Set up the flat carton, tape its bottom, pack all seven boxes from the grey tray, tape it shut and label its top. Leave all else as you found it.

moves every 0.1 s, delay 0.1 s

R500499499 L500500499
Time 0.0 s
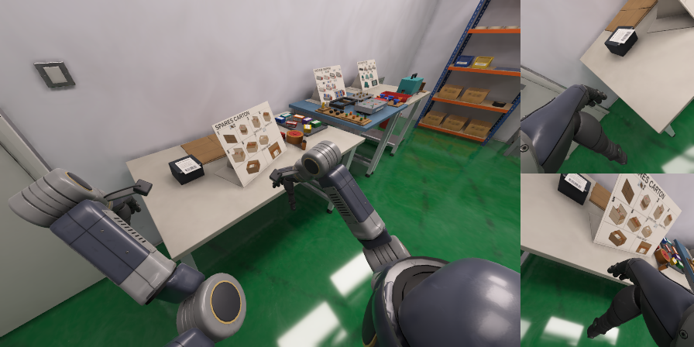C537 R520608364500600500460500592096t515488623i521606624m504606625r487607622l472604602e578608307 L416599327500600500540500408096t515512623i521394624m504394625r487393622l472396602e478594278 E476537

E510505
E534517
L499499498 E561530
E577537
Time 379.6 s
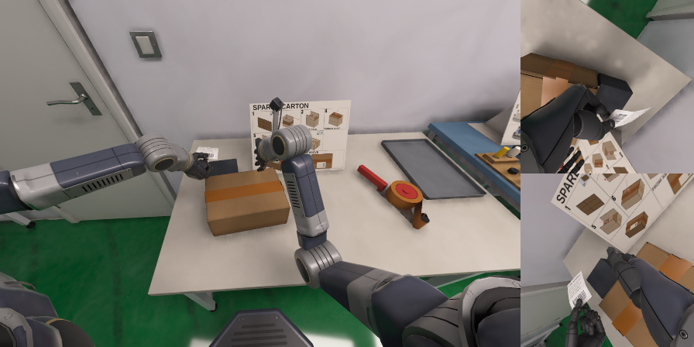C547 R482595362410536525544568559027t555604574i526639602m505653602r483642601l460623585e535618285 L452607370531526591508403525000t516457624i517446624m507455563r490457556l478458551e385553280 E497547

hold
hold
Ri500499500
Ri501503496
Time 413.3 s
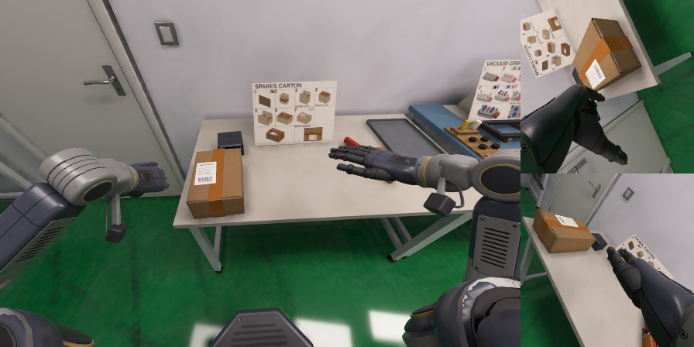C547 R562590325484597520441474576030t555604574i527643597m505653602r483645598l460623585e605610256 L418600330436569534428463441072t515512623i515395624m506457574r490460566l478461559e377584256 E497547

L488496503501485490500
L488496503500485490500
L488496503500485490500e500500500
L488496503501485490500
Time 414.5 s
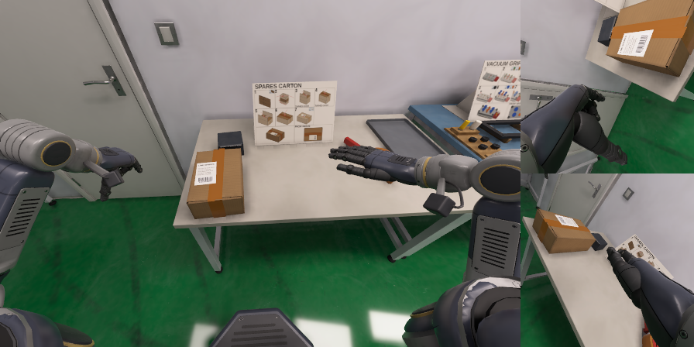C547 R562591325484597520441474576030t555604574i527643597m505653602r483645598l460623585e605610256 L404597334465594500471489405072t515512623i515395624m506457574r490460566l478461559e380589256 E497547

hold
hold
hold
hold
hold
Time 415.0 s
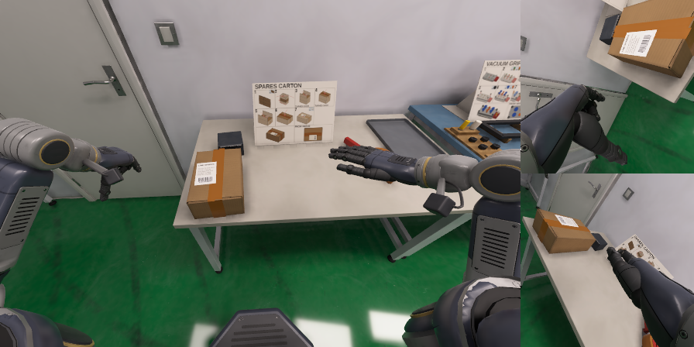C547 R562591325484597520441474576030t555604574i527643597m505653602r483645598l460623585e605610256 L404597334465594500472489405072t515512623i515395624m506457574r490460566l478461559e380589256 E497547

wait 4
L495499500500494495500
L489499502500487490500
L487499503500485489500e500501500
L487499503500485489500
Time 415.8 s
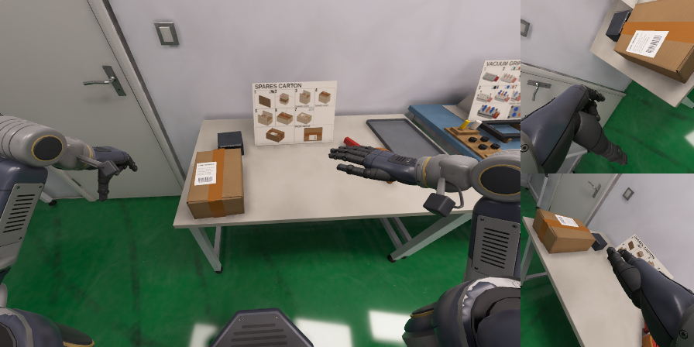C547 R562591325484597520441474576030t555604574i527643597m505653602r483645598l460623585e605610256 L401597335475597496483491402072t515512623i515395624m506457574r490460566l478461559e380590256 E497547

L486499502500485489500
L487499502500485489500
L487499502500485489500
L488499502500487490500
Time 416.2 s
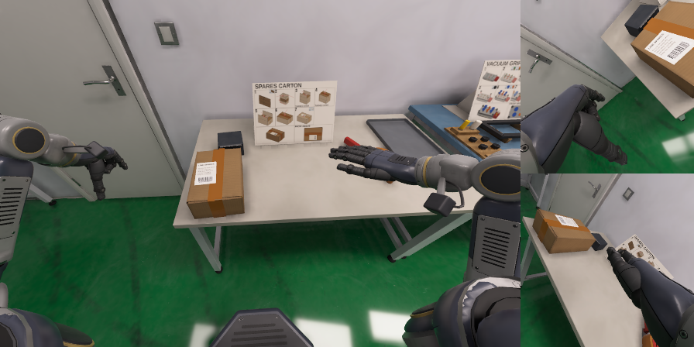C547 R562590325484597520441474576030t555604574i527643597m505653602r483645598l460623585e605610256 L396597336493599492504492400072t515512623i515395624m506457574r490460566l478461559e380591256 E497547

L493500501500492494500
hold
hold
hold
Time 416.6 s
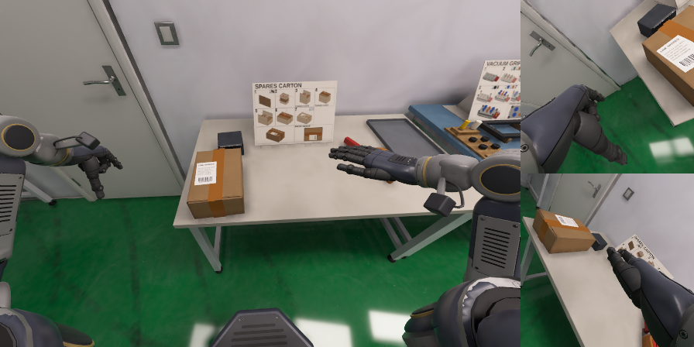C547 R562590325484597520441474576030t555604574i527643597m505653602r483645598l460623585e605610256 L394597337502600491513491401072t515512623i515395624m506457574r490460566l478461559e381592257 E497547

L500499499
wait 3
Li501499500m500500507r500501502
Li503499500m499492527r499501519l501503509
Li505499500m498467545r498486543l500497531
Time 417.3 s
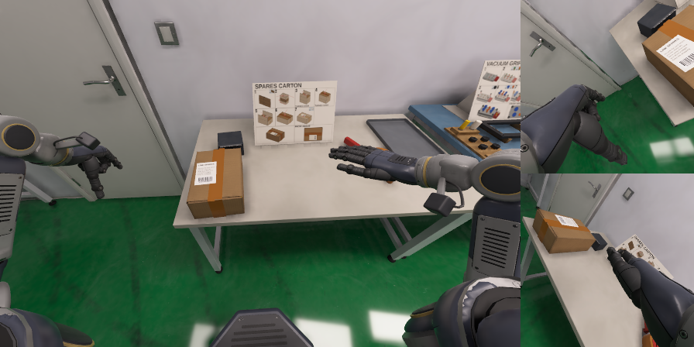C547 R562590325484597520441474576030t555604574i527643597m505653602r483645598l460623585e605610256 L393597337501600491513491401072t515512623i516395624m506457579r490461568l479461560e381592257 E497547

Li505500500m498444541r497449552l496469547
Lm499451522r498435535l492438534
Lm500471506r500456512l492441511
Lm500486500r501481499l497465494
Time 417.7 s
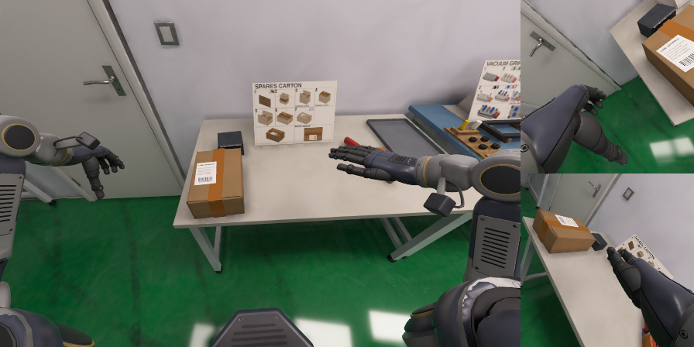C547 R562590325484597520441474576030t555604574i527643597m505653602r483645598l460623585e605610256 L393597337501600491513491401096t515512623i521395624m504403626r487407624l473418610e381592257 E497547

Lr500491498l500488495
Ll501496498
Ll500498499
hold
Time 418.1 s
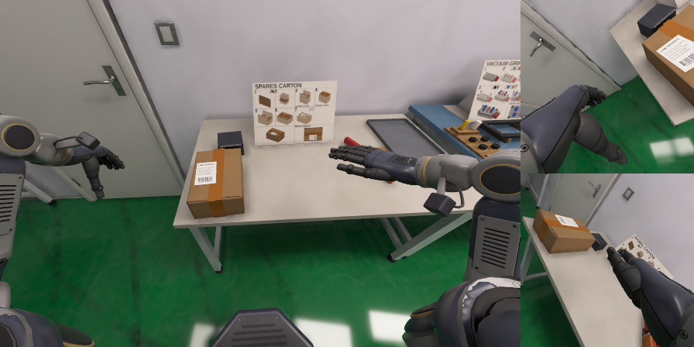C547 R562590325484597520441474576030t555604574i527643597m505653602r483645598l460623585e605610256 L393597337501600491513491401096t515512623i521395624m504394626r488394622l472396602e381592257 E497547

hold
B502498499
B508494496
B515488492
B523482489
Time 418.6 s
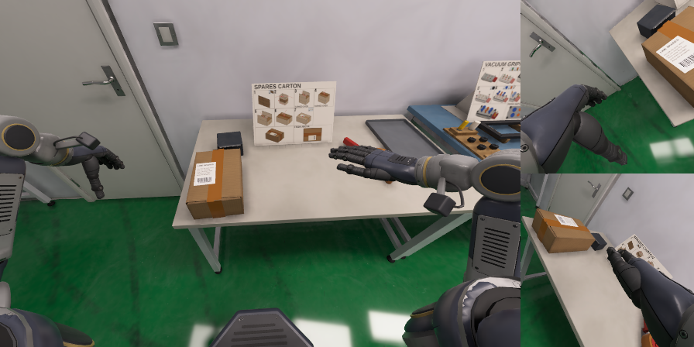C547 R562590326485597521440474576030t555604574i527643597m505653602r483645598l460623585e606610257 L394597337501600491513491401096t515512623i521395624m504394626r488394622l472396602e382592258 E497547

B530475485
B536470482
B540466479
B545463477
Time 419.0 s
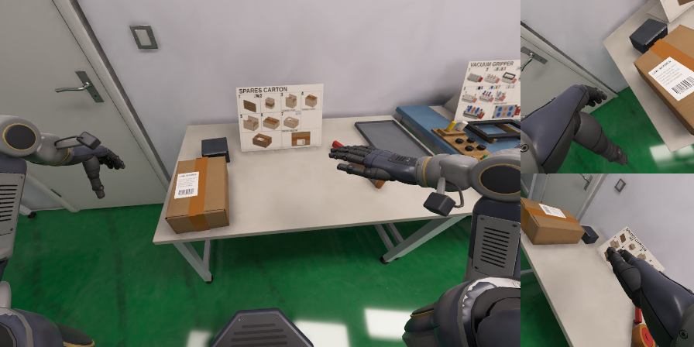C547 R562590326485597521441474576030t555604574i527643597m505653602r483645598l460623585e605610256 L394597337501600491513491401096t515512623i521395624m504394626r488394622l472396602e381592257 E497547

B548459475
B551457473
B552456473
B552456473
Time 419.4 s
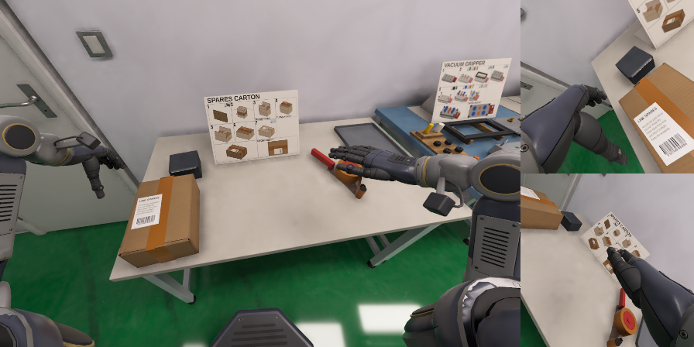C547 R562590326485597520440474576030t555604574i527643597m505653602r483645598l460623585e605610256 L394597337501600491513491401096t515512623i521395624m504394626r488394622l472396602e381591257 E497547

B551457473
B549459474
B547461476
B543464478
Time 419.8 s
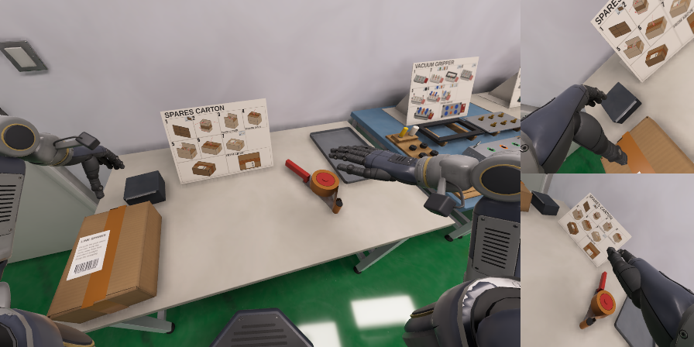C547 R562590325484597520441474576030t555604574i527643597m505653602r483645598l460623585e605610255 L393597337501600491513491401096t515512623i521395624m504394626r488394622l472396602e381591256 E497547

B537469481
B531474484
B525479487
B519485490
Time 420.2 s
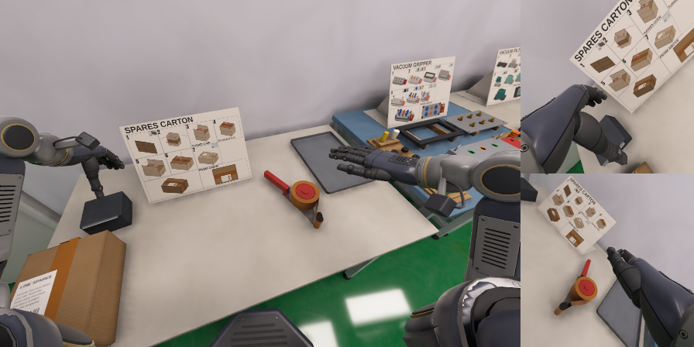C547 R562591325484597520441474576030t555604574i527643597m505653602r483645598l460623585e604610255 L393597336501600491513491401096t515512623i521395624m504394626r488393622l472396602e380591256 E497547

B511492494
hold
hold
hold
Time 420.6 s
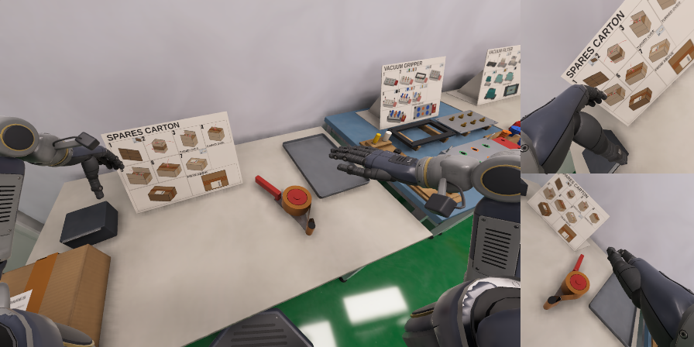C547 R562591325484597520441474576030t555604574i527643597m505653602r483645598l460623585e604610255 L393597336501600491513491401096t515512623i521395624m504394626r488393622l472396602e380591255 E497547

hold
hold
hold
hold
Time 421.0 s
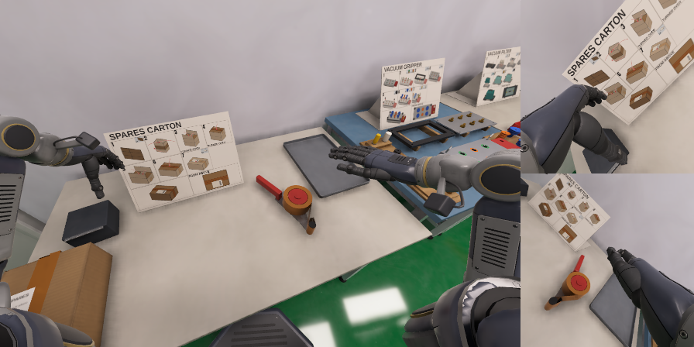C547 R562590325484597520441474576030t555604574i527643597m505653602r483645598l460623585e605610256 L393597337501600491513491401096t515512623i521395624m504394626r488393622l472396602e381592257 E497547

hold
hold
hold
hold
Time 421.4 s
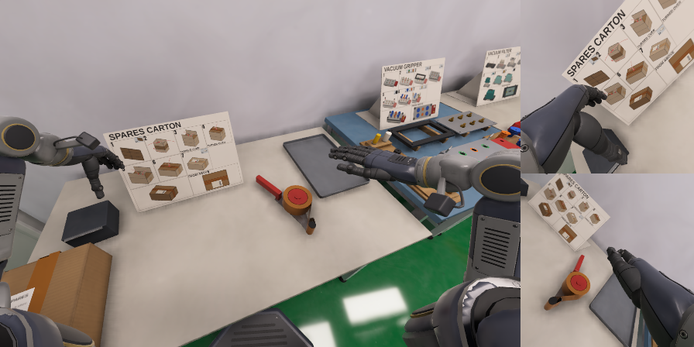C547 R562590325484597520441474576030t555604574i527643597m505653602r483645598l460623585e605610256 L393597337501600491513491401096t515512623i521395624m504394626r488393622l472396602e381592257 E497547

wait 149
L481508496496495499500
L461516492492491497500
L452519491491489497500
L452518491491489497500
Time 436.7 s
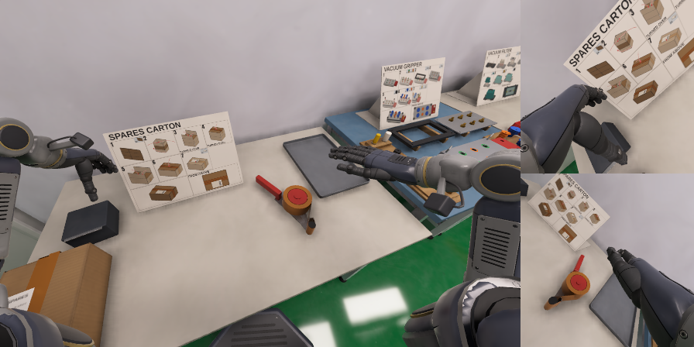C547 R562590325484597520441474576030t555604574i527643597m505653602r483645598l460623585e605610256 L385600335504599485520485403096t515512623i521395624m504394626r488393622l472396602e380591255 E497547

L454518491491489497500e495490498
L454518491491489498500e494487500
L454519491491489498500
L458521494492490498500
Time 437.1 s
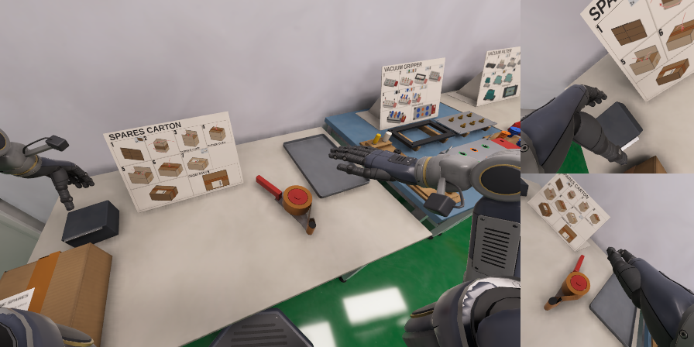C547 R562590325484597520441474576030t555604574i527643597m505653602r483645598l460623585e605610256 L365609331512595473534470411096t515512623i521395624m504394626r488393622l472396602e379588254 E497547

L472530503495494499500
L486538511
L496539508
L501533501
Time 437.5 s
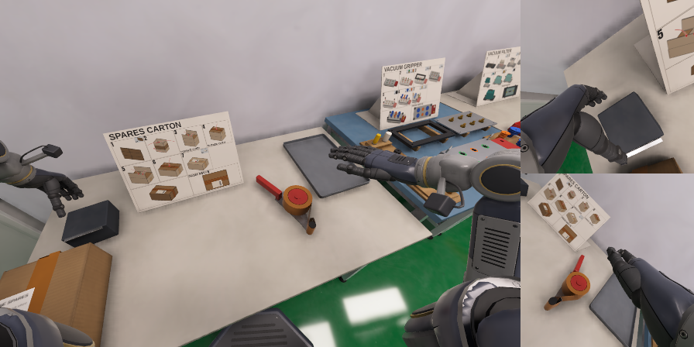C547 R562590325484597520441474576030t555604574i527643597m505653602r483645598l460623585e605610256 L352622332518592466542461418096t515512623i521395624m504394626r488393622l472396602e380587259 E497547

L504522495
L507513490501500501500e502511487
L510506486501501501500
L513502485500503500500
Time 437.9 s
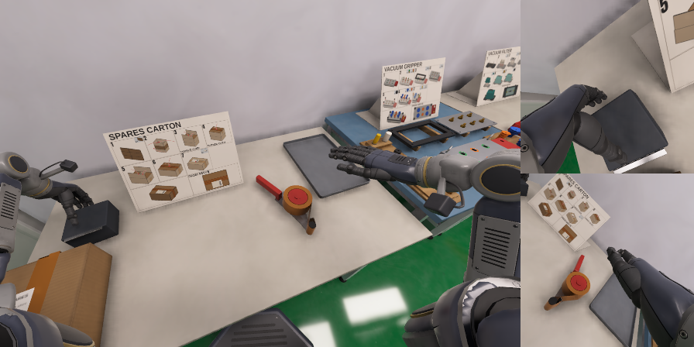C547 R562590325484597520441474576030t555604574i527643597m505653602r483645598l460623585e605610256 L353633331517593466542462417096t515512623i521395624m504394626r488393622l472396602e382593256 E497547

L514499486500504500500
L516500487500504500500
L519500486499504499500i501507503m501507501
L520498486498505498500i502510504m502509502r501506502
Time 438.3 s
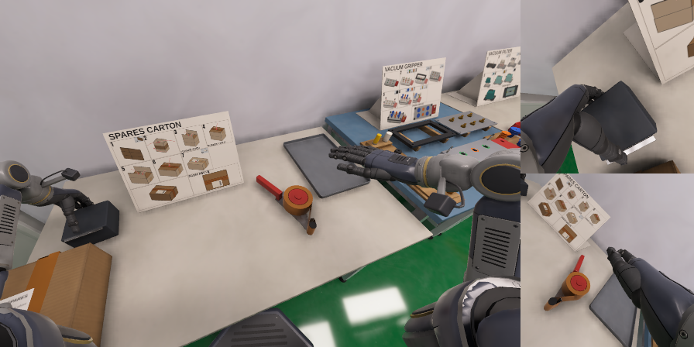C547 R562590325485597520440475576030t555604574i527643597m505653602r483645598l460623585e606610255 L357633326514594467539465415096t515512623i520387621m502387624r486388620l472395602e383597249 E497547

L513490493i502511505m502511502r502508503
L504480502i502512504m502512502r502509503
L499465505i500510503m501511501r501508502
L499456503m501508501e489475510
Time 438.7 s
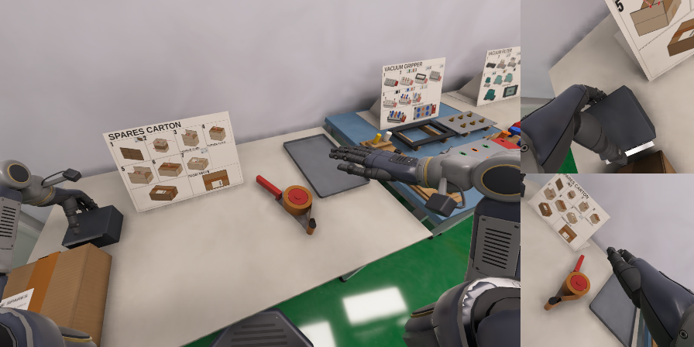C547 R562590325484597520441474576030t555604574i527643597m505653602r483645598l460623585e605610256 L361629325514593466535463414096t515513623i522394624m504392625r488392622l472395602e382597249 E497547

L501469501i499500500m500501500r499499500
L501489500i500495499m499495500r499496499
Li500494499
Lm499496500
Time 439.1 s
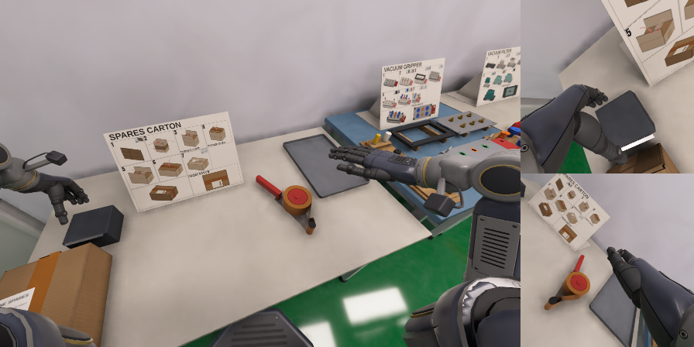C547 R562590325484597520441474576030t555604574i527643597m505653602r483645598l460623585e605610256 L361618326514593465535463414096t515512623i521398625m505398626r488395622l472395602e379590252 E497547

hold
Lm500499500
L500498499
hold
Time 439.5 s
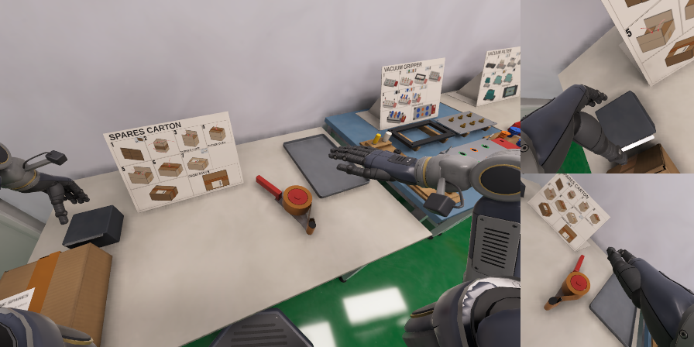C547 R562590325484597520441474576030t555604574i527643597m505653602r483645598l460623585e605610256 L361618326514593465535462414096t515512623i521396625m504394626r487393622l472395602e379590252 E497547

hold
hold
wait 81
L505480509503502501500t500491502i500504501m500504500r500504500l500503502
L509460518506504502500t500483502i500512501m500512500r500512500l501509505
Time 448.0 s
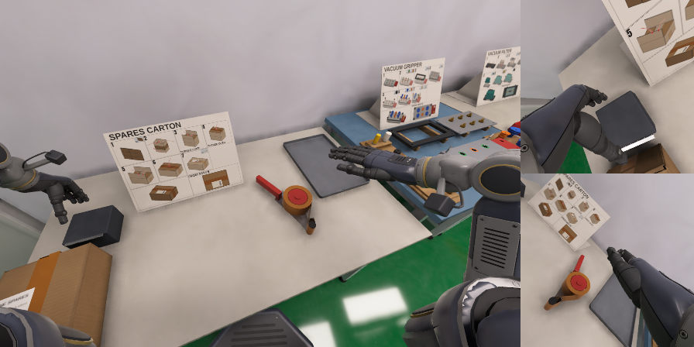C547 R562590325484597520441474576030t555604574i527643597m505653602r483645598l460623585e605610256 L361617326514593465535463414096t515512623i521396625m504394626r487394622l472396602e379590252 E497547

L511452521507504502500t500485501i500510500r500512500
L512454521506504502500t500490500i500507499m500511500r500511500l500509504e496477517
L514457522506504502500t500491499i500507499m500511500r500512500l500509503e497475519
L517460524505503502500t500488500i500510500m500512500r500512500l500509502e500476521
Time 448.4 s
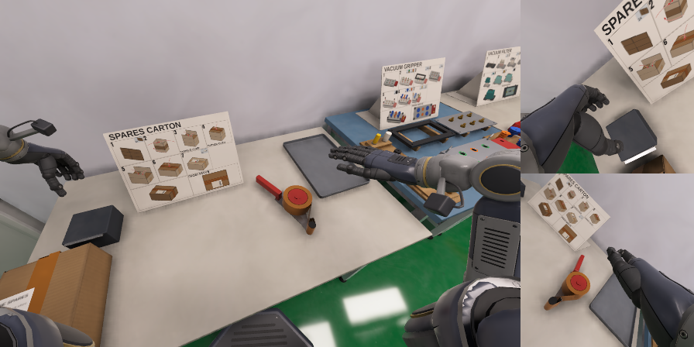C547 R562590325484597520441474576030t555604574i527643597m505653602r483645598l460623585e605610256 L365597336509596474530472409072t515495625i521409626m504408626r488408622l472406608e377581259 E497547

L523467528504503501500t500488500i500511500m500512500r500512500l500512501
L529473531503503501500t500489500i500511500m500512500r500512500l500513500
L532476533503502501500t500491500i500512500m500512500r500512500l500512500
L532476533503502501500t500499500i500502500m500501500r500505500l500505500
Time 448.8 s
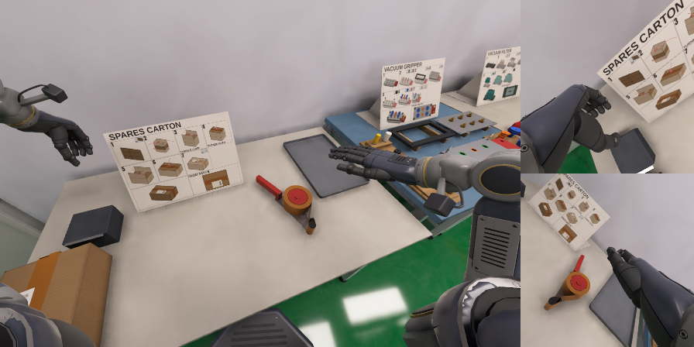C547 R562590325484597520441474576030t555604574i527643597m505653602r483645598l460623585e605610256 L376583349506598479526478406043t515481625i521423626m504423626r488424622l473422609e379572270 E497547

L531476532503503501500t501488498i500507499m500504499r500504500l500504500
L531478532503503501500t500499500i500502500m500501500
L532486533503502500500t501489498i500509499m500506499e518484527
L534495535502501500500t499502501i500502500m500503500e521487527
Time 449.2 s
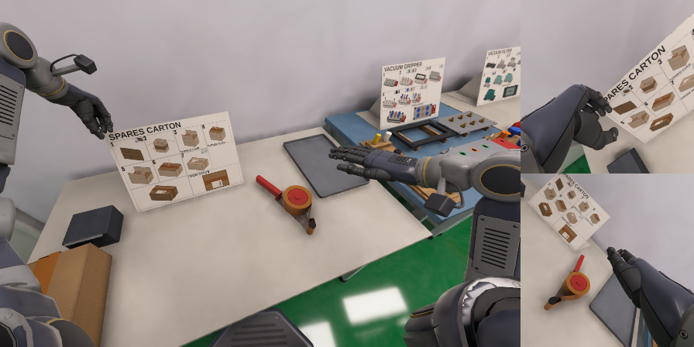C547 R562590325484597520441474576030t555604574i527643597m505653602r483645598l460623585e605610256 L389574364504598483523482404031t516474624i521429625m504428625r488430622l473428609e385564283 E497547

L534502537502501501500t500494498i500504499e524492527
L534506537502502501500t499505501i500498501e526493527
L534507537i500498500
L534506537502501500500
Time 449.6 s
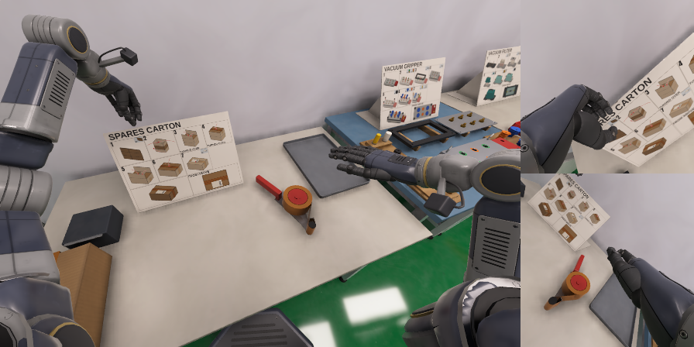C547 R562590325484597520441474576030t555604574i527643597m505653602r483645598l460623585e605610256 L404575381503599484521484403026t515472624i521432625m504430625r488430622l473428609e395559295 E497547

L534506536502502500500
L531505534502502501500
L519503520
L506501506
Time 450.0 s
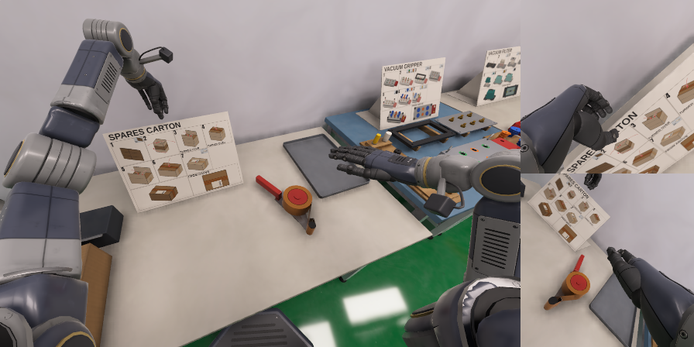C547 R562591325484597520441474576030t555604574i527643597m505653602r483645598l460623585e604610255 L418578396503599485518485403030t515476624i521431625m504430625r488430622l473428609e411554305 E497547

hold
hold
hold
hold
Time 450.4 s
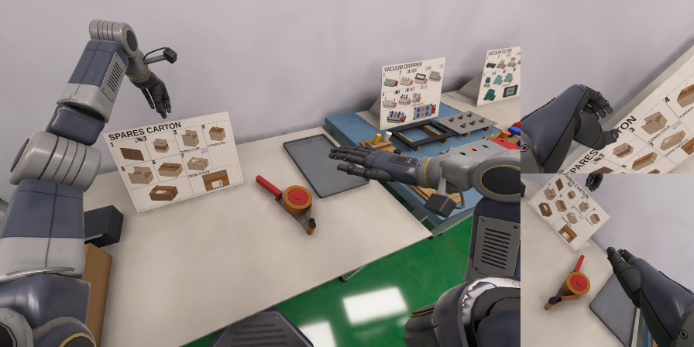C547 R562590325484597521441474576030t555604574i527643597m505653602r483645598l460623585e605610256 L418578397502599486519486403030t515476624i521431625m504430625r488430622l473428609e413554307 E497547

L500516500497500499500
L499532501493500498500
L500531498492500498500
L502520494493500499500
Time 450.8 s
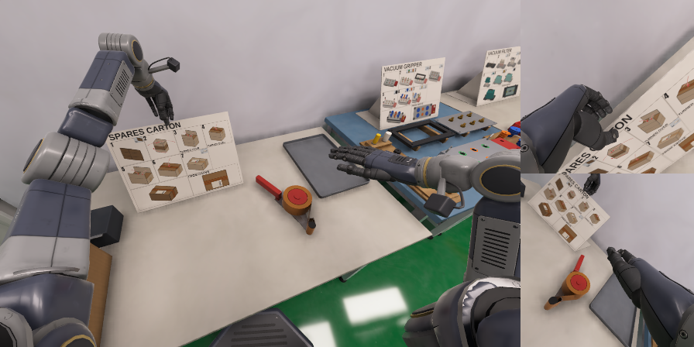C547 R562590325484597520441474576030t555604574i527643597m505653602r483645598l460623585e605610256 L418587397504598479518479404030t515476625i521431625m504430625r488430622l473428609e416555308 E497547

L502509493
L501502496499500500500
hold
hold
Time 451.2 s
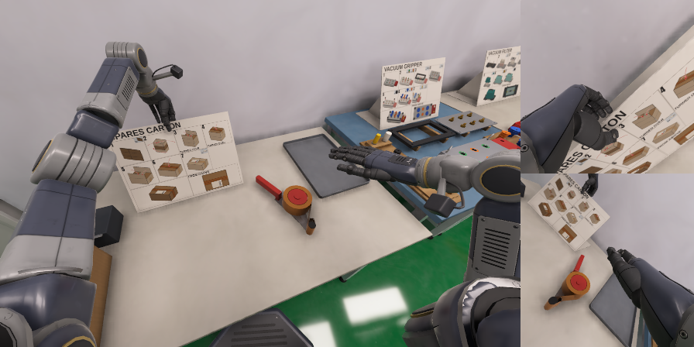C547 R562590325484597520441474576030t555604574i527643597m505653602r483645598l460623585e605610256 L419591395505597475518474405030t515476625i521431625m504430625r488430622l473428609e417557309 E497547

Lt500495500i500503500m500504500r500505500l500504500
L500499498t500494500m500505500l500505500
Li500503500m500505500r500506500l500505500
Lt500495500i500504500m500505500r500506500l500505500
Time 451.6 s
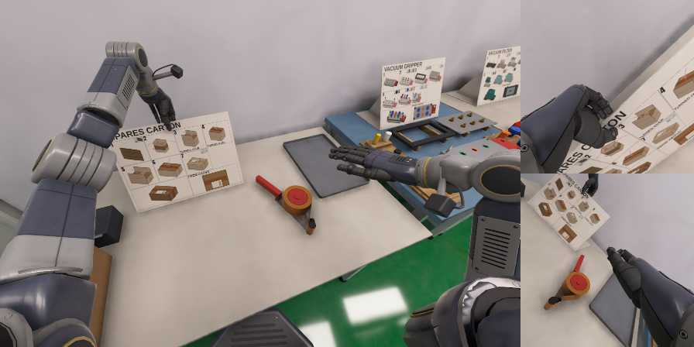C547 R562590325484597520441474576030t555604574i527643597m505653602r483645598l460623585e605610255 L419591395505597475518474405023t515471625i521433625m504434625r488434622l473432609e418556309 E497547

Lt500496500m500505500r500506500l500505500
Lt500495500i500504500m500505500r500506500l500505500
Lt500500499i500504500m500505500r500506500l500505500
Lt500500499i500504500m500505500r500506500l500505500
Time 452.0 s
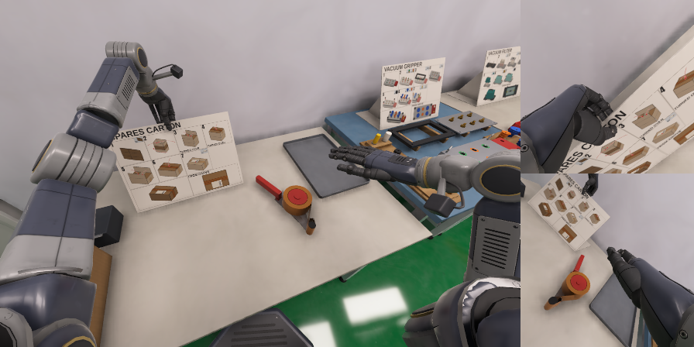C547 R562590325484597520441474576030t555604574i527643597m505653602r483645598l460623585e605610256 L419591395505597475518474405014t515467625i521438625m504440625r488442622l473438609e417557309 E497547

Lt500501500i500504500m500505500r500506500l500505500
Lt500501500i500504500m500505500r500505500l500505500
Li500504500m500505500l500505500
Li500504500m500504500
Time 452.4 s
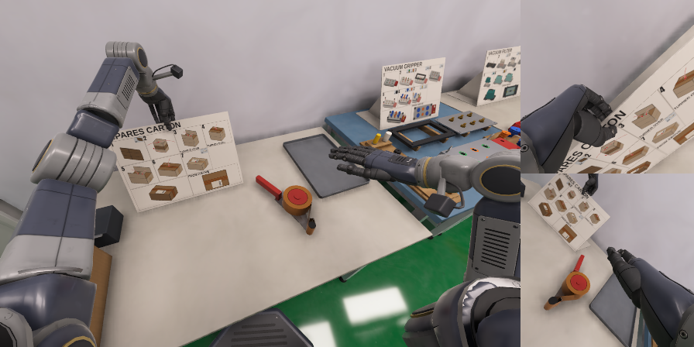C547 R562590325484597520441474576030t555604574i527643597m505653602r483645598l460623585e605610255 L419591395505597475518474405009t515468624i521443625m504447625r487449622l473444609e417557309 E497547

Li500504500
Li500504500
Lt500499500i500502500
Lt501490498i499503499m500502499
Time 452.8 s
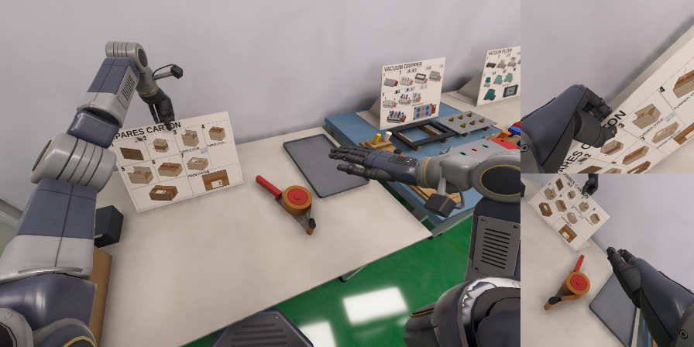C547 R562590325484597520441474576030t555604574i527643597m505653602r483645598l460623585e605610255 L419591395505597475518474405006t515469624i521447625m504450625r487449622l473447609e417557309 E497547

Lt500496500i500502500m500500499
Lt500497500i500501500m500501500r500502500l500503500
Lt501487496i500508497m501504498r500504500l500504500
Lt503475489i499514493m501507496
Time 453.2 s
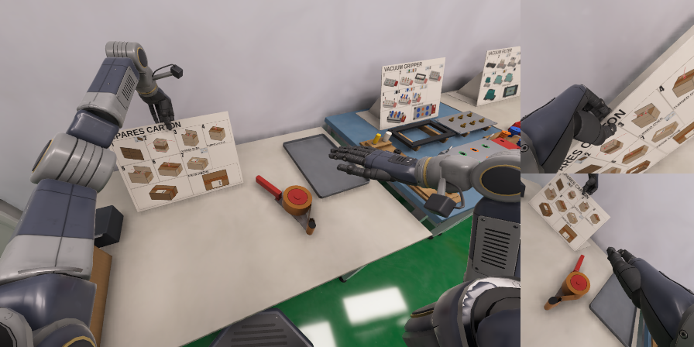C547 R562590325484597520441474576030t555604574i527643597m505653602r483645598l460623585e605610256 L419591395505597475518474405001t515465624i521448625m504450625r487450622l473448609e417557309 E497547

L500499498t504471486i498516492m501508495
L502497494r501505497
L504494489500501500500t502473487i496517492m500509496
L504492486
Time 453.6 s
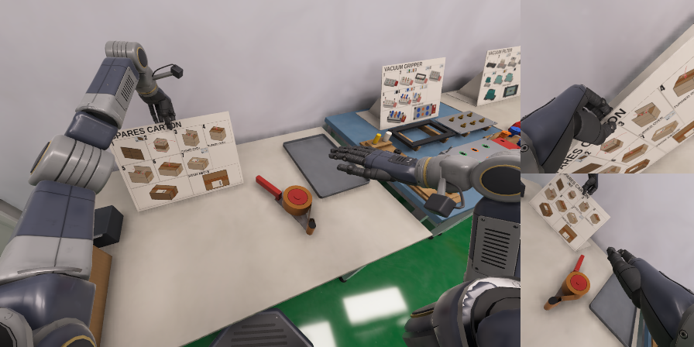C547 R562591325484597520441474576030t555604574i527643597m505653602r483645598l460623585e605610255 L420590394505597475518474405000t517462623i524449625m505451624r487453622l473450609e416557308 E497547

L504492486500501500500
L504491484e487501494
L506490481499501499500e488501494
L506488479e490503495
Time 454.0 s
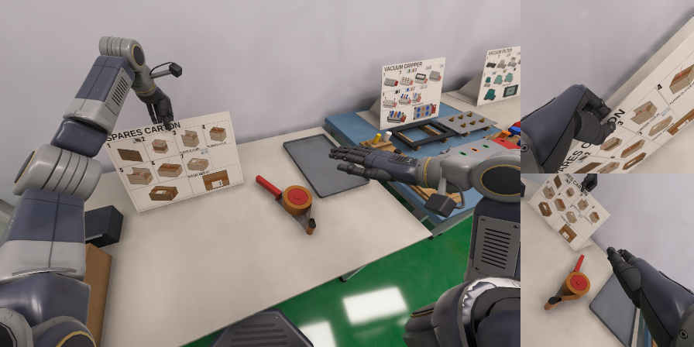C547 R562590325484597520441474576030t555604574i527643597m505653602r483645598l460623585e605610255 L421587388504597474517474405000t516462623i521449625m504451625r487453621l473451609e410560305 E497547

L508487478499500500500e491502495
L509485475499499500500
L511484471499498500500
L514484465499497500500i499518491r501501500
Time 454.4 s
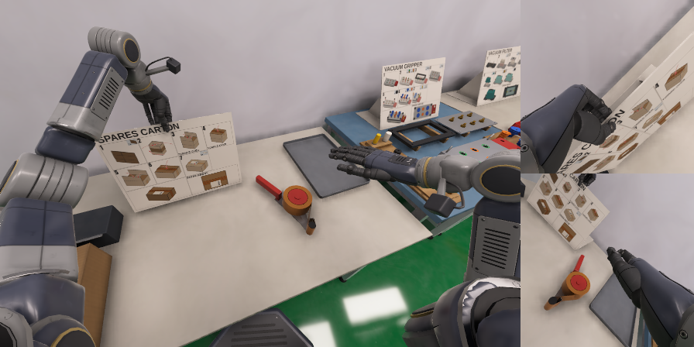C547 R562590325484597520441474576030t555604574i527643597m505653602r483645598l460623585e605610255 L425582378505596474517473405000t516462623i521449625m504452625r488455621l473451609e405562302 E497547

L518484460499496499500e489503492
L519483457500495499500e484494488
L518485460499496500500e482484486
L511491475499497500500e489485491
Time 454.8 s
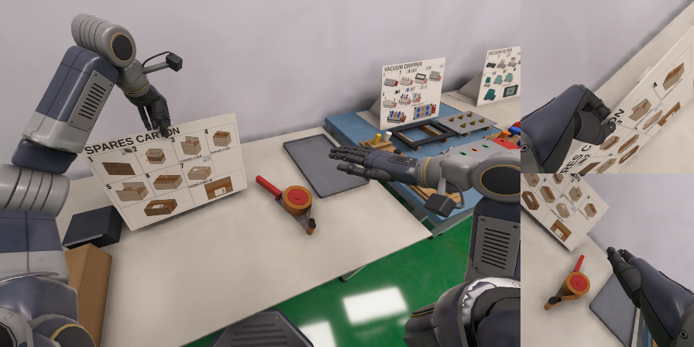C547 R562591325484597520441474576030t555604574i527643597m505653602r483645598l460623585e605610255 L433575361506597475523474406000t516462623i519449625m504452625r488455621l473451609e398563297 E497547

L504496491
hold
hold
L509498478e490491490
